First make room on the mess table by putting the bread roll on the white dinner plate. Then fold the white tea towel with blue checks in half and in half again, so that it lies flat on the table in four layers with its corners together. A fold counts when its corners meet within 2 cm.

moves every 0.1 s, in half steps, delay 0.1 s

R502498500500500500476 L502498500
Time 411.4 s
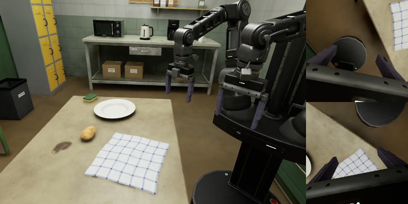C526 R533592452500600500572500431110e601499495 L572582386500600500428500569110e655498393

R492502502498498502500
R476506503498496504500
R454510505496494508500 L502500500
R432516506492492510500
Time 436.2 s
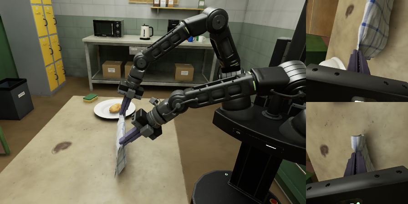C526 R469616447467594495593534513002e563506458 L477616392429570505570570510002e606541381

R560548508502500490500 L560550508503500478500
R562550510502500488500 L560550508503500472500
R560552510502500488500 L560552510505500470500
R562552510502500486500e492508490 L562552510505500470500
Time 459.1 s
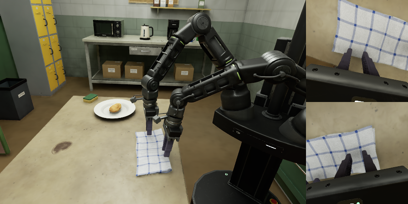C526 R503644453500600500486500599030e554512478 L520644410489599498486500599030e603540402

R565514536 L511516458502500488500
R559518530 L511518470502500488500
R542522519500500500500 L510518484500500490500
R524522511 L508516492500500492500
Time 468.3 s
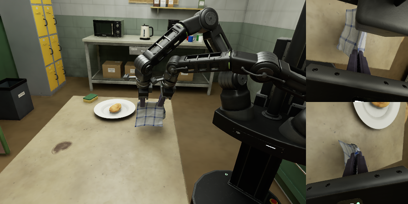C526 R490617472496591541492459591005e557509474 L514617474482590538492460591004e604542415

R507540446514500502500 L507540446514500502500
R507548442516500502500 L508546440516500502500
R507550442516500502500 L510548440516502500500
R507552442514500502500 L509552444516502500500
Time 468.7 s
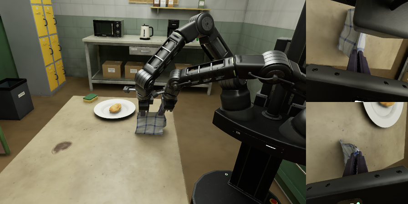C526 R491626460495586550493450586005e549517462 L515626462481586548492450586004e603541399

R507552444514498502500 L507554444516500500500
R507552444514498502500 L507552444516500502500
R507550442514500502500 L507550442516500502500
R508546438512500502500 L508546438512500500500
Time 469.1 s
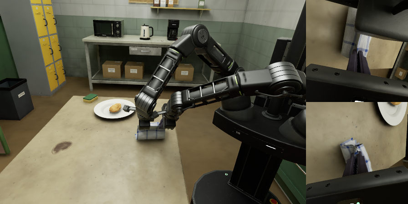C526 R493638447494580560493440580005e543529447 L516638450480579558493440580004e602549384

R508542436508500500500e494558426 L510542436508500500500e501534456
R508536434504500500500e504552430 L510534434
R508530436e510544440 L510530434
R507520448e511534452 L507520448
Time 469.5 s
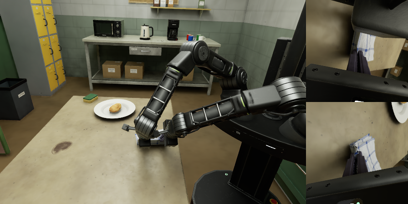C526 R494648431494576565494435576005e543540432 L517648434480576562494436576004e603555375

R505510462500500500518e511524468 L505510464500500500521
R502500484 L502500484
R500494502498500500520 L502494500500500500523
R502486508 L504488506
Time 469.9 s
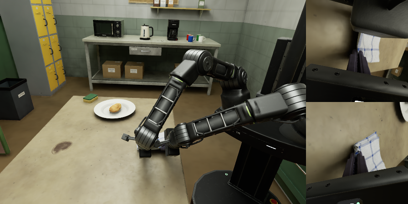C526 R494649426494576565493435576006e545542428 L517649429480576562494435576004e604556373

R504484504 L504484504
Re508496492
L502494500
hold
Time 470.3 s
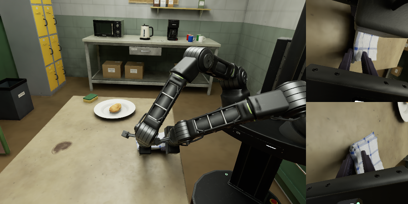C526 R494647427494577564494436576025e546541428 L518647430480576562493435576027e604554373

hold
hold
R502496500
hold
hold
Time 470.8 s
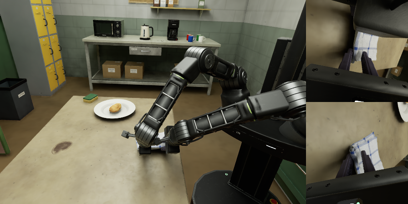C526 R494647427495577564494436576025e546540428 L518647430480576562493435576027e604554373

hold
R502494494 L504494494
R502488488 L506488486498500500500
R505480478494500500500 L509482478492500500500
R505474474484500500540 L509476476484500498540
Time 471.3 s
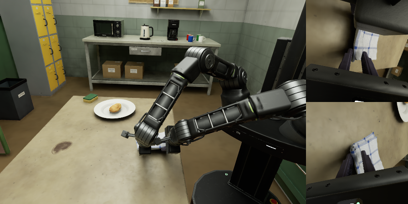C526 R494645424495578563493437578025e546540428 L519645427480577560493438578027e605551372

R502462482474500499540 L510464482474500495540
R500454496468500497540 L510456494468500495540
R497460522464500497540 L507460522464500495540
R493472544462500497540 L505472546462502495540
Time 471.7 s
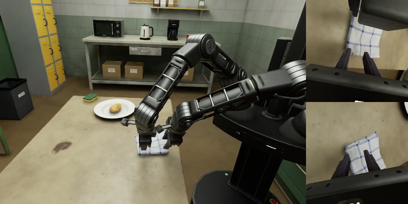C526 R494636425496592540492460591053e548526441 L520636428484591539492460591049e606539384

R489484556464500497540 L505486556462502495540
R489496554464498497533 L505496556464500493537
R493504546464498495500 L503504548464500493500
R495504540466500495500 L503504540464500495500
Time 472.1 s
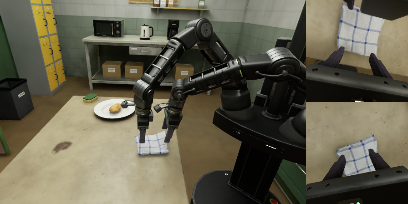C526 R491636437499599513491487599076e549517461 L520636439489599512491487599085e605538407

R495502530472500497500 L503502530470500497500
R497500522480500499500 L503500520480500497500
R500498508488500500500 L504500508490500500500
hold
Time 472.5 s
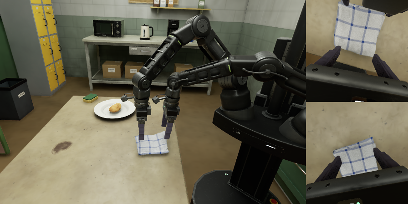C526 R490636440500600500490500600090e550515470 L520636443490599499491500600090e604542418

R502498500
hold
R502500502500500500460 L502500500500500500510
R498504506500500500460 L502504500
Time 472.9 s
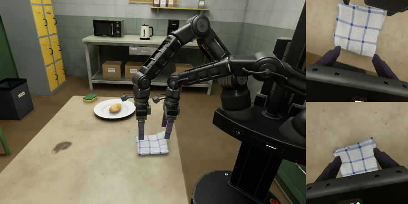C526 R490637440500600500490500600090e550515470 L520637443490599499491500600090e604542419

R492508512500502500460 L502512500
R486514518 L502520500500502500500
R481518524500500500460 L504526500
R477520527500500500460 L504528500
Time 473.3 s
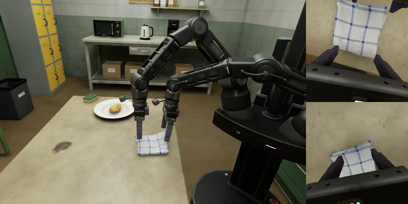C526 R486641445500600500491500600064e547518471 L520642443490600499492500600100e603545419

R477522527500500500460 L504530500
R479524525500500502460 L504530500
R481526524500500502464 L504528500
R486530518 L504524500
